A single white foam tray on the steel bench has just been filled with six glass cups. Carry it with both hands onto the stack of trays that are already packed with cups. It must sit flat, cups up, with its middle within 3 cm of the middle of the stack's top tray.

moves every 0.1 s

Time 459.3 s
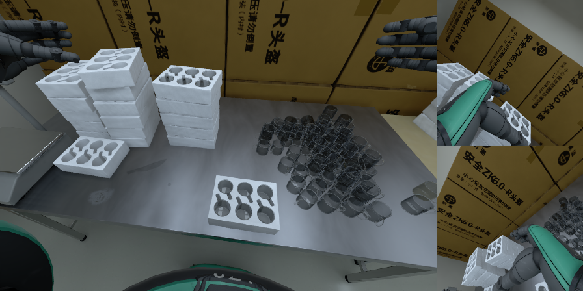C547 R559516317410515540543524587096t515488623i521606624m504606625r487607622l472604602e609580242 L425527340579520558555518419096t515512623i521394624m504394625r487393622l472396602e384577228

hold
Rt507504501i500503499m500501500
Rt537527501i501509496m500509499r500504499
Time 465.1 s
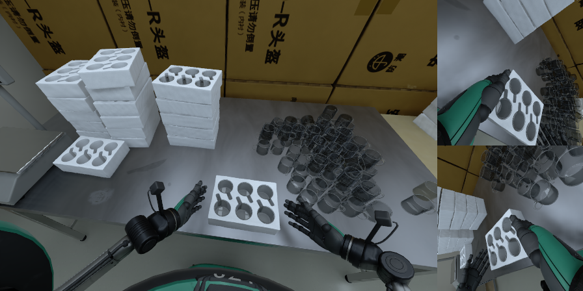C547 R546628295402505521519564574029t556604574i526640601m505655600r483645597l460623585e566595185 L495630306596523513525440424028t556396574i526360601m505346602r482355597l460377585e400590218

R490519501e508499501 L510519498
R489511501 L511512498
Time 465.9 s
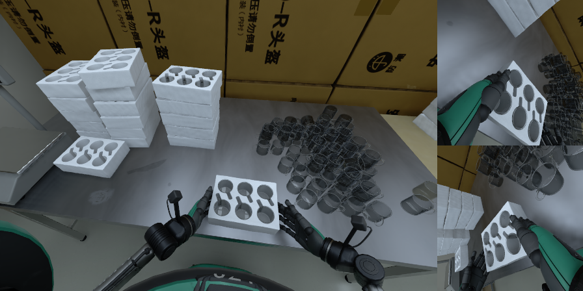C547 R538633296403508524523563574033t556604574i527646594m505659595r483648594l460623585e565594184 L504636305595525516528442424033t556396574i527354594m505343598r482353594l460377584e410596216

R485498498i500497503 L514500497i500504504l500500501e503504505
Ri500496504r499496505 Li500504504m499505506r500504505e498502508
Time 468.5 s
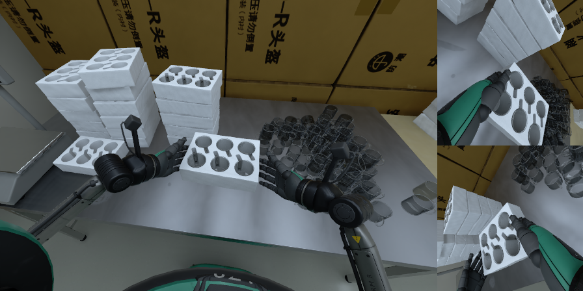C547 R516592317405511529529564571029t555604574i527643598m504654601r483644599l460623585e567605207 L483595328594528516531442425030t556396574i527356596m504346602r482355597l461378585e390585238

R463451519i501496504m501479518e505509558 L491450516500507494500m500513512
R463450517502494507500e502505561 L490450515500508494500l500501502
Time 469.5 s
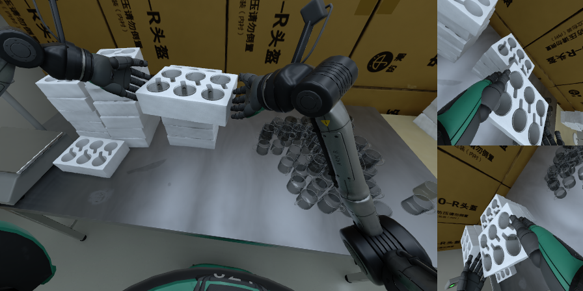C547 R493545339407512534533564570030t555604574i527644596m504655600r482644597l460623585e572589272 L460548351595528511526442423030t556396574i527357597m505347602r483355598l460378586e380562264

R473478546502493507500i500496505r501493508e498468532 L498480543
R475488549502493507500m501475521e497473524 L502489547499506494500
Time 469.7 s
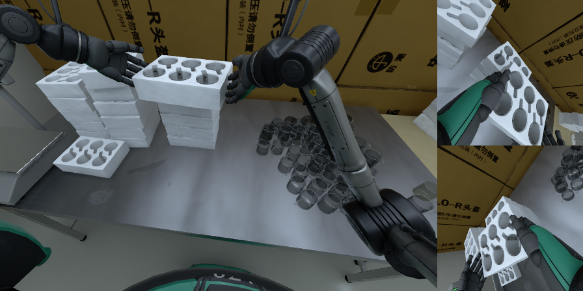C547 R490542347407512535534563569030t555604574i527644596m504655600r482645597l460623585e573581280 L457544358595528511526442423030t556396574i527357597m505347602r483356598l460378587e383561272

R477494551r501493507e498473521 L505495549i499507507m500513513l500501501
R479498551e497473519 L507500549499506494500l500501501
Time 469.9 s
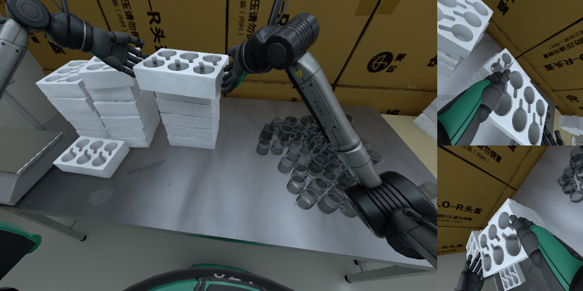C547 R487540357407512535534564569030t555604574i527644597m504655600r482644598l460623585e573574285 L455543369595528510526442423030t556396574i527357597m505347602r483356598l460378586e388561280

R480502551m502475521r501494506e496472518 L508504549r501511511l500501501
R480505547m502475521e495472516 L509507546
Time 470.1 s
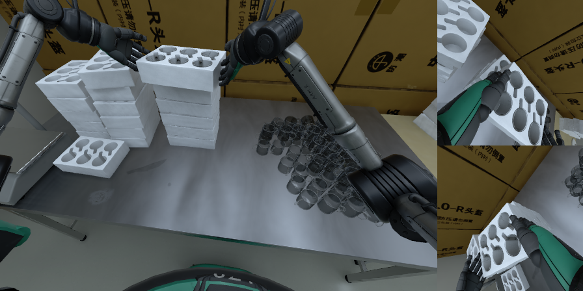C547 R485541372407512535534564569030t555604574i527643597m504654601r482644599l460623585e573567289 L452544384595528510525441423030t556396574i527357597m504346601r482355597l460378586e394559288

R481506543e492474514 L510509541l500501501
R482505535m502474521r501495505e486482511 L511509533
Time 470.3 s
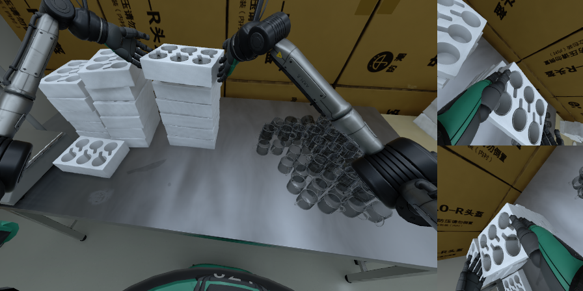C547 R484544381407512534534564569030t555604574i527643597m504654601r482644599l460623585e572561292 L451546393595528510525441423030t556396574i527356596m504346601r482355597l460378586e400557294

R482504527e482491508 L512508526m501515514l500500501
R482502517r501496505 L513505517l500499500
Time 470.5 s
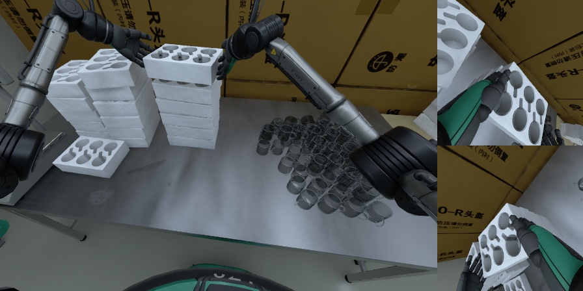C547 R484545387407512535534564569029t555604574i527643598m504654601r482644599l460623585e570557294 L450547398596528510525441423030t556396574i527356596m504346601r482355598l460378586e404555297

R483500510m502474521 L515503509i500507508
R484497503i501497503 L515500503
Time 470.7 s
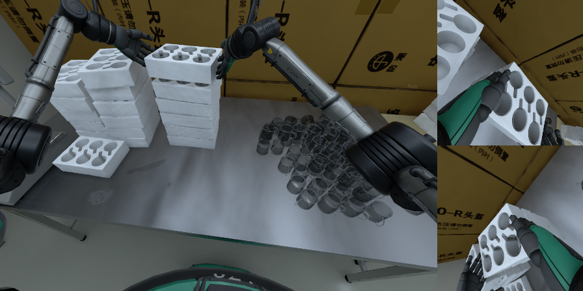C547 R483546392407512535534564569029t555604574i527643598m504654601r482644599l460623585e568556294 L450549403596528510525441423030t556396574i527356597m504346601r482355598l460377586e407554299

L516499498l500500499
Ri501497502r502496504
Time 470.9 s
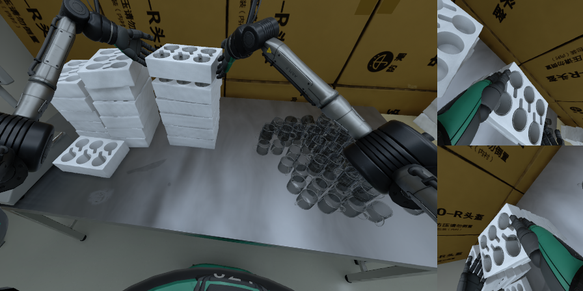C547 R483547393407512535534564569029t555604574i527643598m504654601r482644599l460623585e567556295 L450549404595528511526442423030t556396574i527356597m504346602r482355598l460378586e407554300

Li500506507
Ll500499498
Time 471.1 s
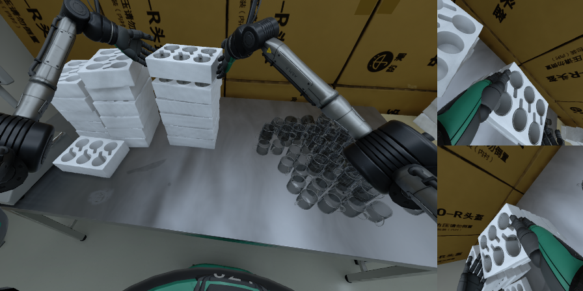C547 R483547393407512535534564569029t555604574i527642597m504654601r483644599l460623585e567556295 L450549404595528511526442423030t556396574i527356597m504347602r482356598l460378587e407554300

Ri500496504m502473521r501496504 Lr502510510l499499497
R482498495502493507500m502473522r501497503 L514501495499507494500i500507507l499499497
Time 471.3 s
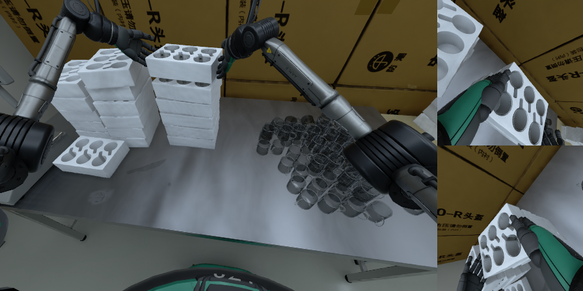C547 R483547393407512535535564569029t555604574i527642597m504654601r483644599l460623585e567556295 L450549404595528511526442423030t556396574i527356597m504347602r482356598l461378587e407554300

R482503494 L513505495i500506506l499499497
R482505493 L513508495l499499496
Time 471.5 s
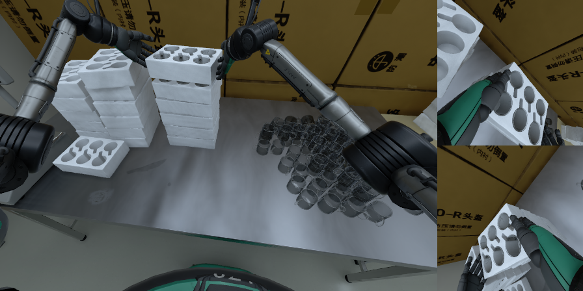C547 R483548393407512536535564568029t555604574i527642598m505654601r483644598l460623585e567557295 L449550404596528510525442423030t556396574i527357597m504347602r482355598l460378587e407554300

R482505493503493507500 L513507495499507494500i500506505
R483503494r501497503 L514505495i500506506l500499497
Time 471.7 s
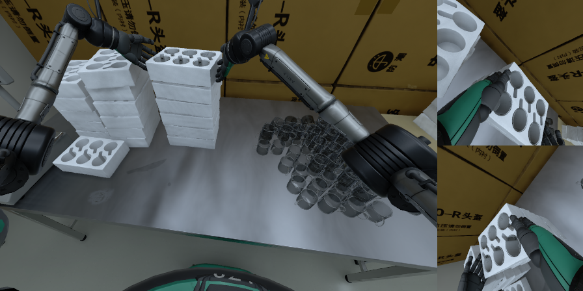C547 R483550392408511536535564569029t555604574i527642598m505654601r483644598l460623585e567558294 L449552404596528510525442423030t556396574i527356597m505346602r482355598l460378585e407555299

R484501495 L515503495i499507507l501500501
Ri499497504r500498502 Lm500515514
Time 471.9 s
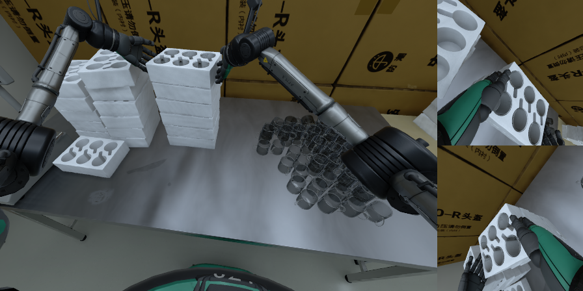C547 R482551392408511537535563569028t555604574i528642598m506654602r483644599l460623585e567559294 L449553404596528510525442422030t556396574i527356596m505346601r483355597l460377583e407556299

Rm500473522 Lr501510510
hold
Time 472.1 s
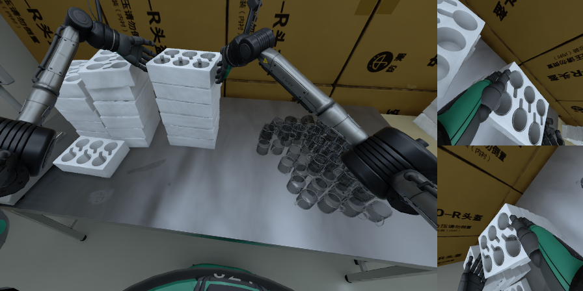C547 R482551392408511537535563569029t555604574i528642598m506654602r483644598l460623585e567559294 L449553404596528510525442422030t556396574i527356596m505346601r483355597l461378585e407556299

Ri498499502r499498502
Ri498500501r499499502
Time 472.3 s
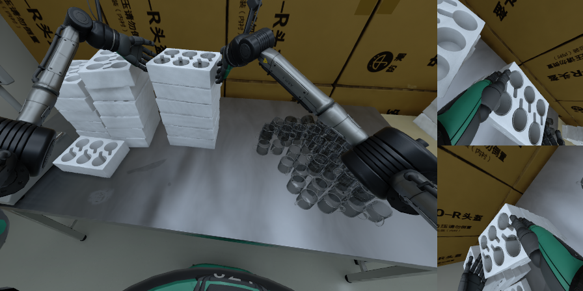C547 R482551392408511537535563569029t555604574i527643598m505654602r483644598l460623585e567559294 L449553404596528510525442422030t556396574i527356596m505346601r483355597l461378585e407556299

R492499498501492506500m500472522 L510499498499506495500m500516514
R503500501501493506500i499497503m499472522r499498502 L503500500499504496500
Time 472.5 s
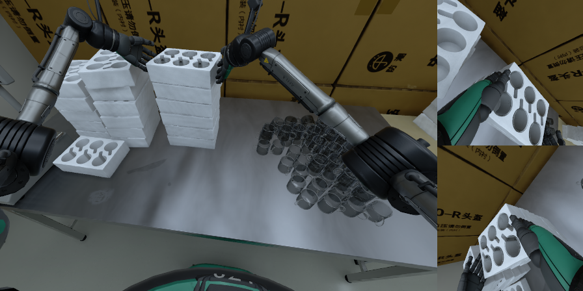C547 R483551392408511536535563569029t555604574i526643598m505653602r483644599l460623585e568559294 L449553404596528510525442422029t556396574i527357597m504347602r482356598l461378585e407556300

R512502504i499499501r499500499 L499500503499502498500i499507507
R515502505501495505500i501502498m500476517 L497501505500501499500m500512511r501508507
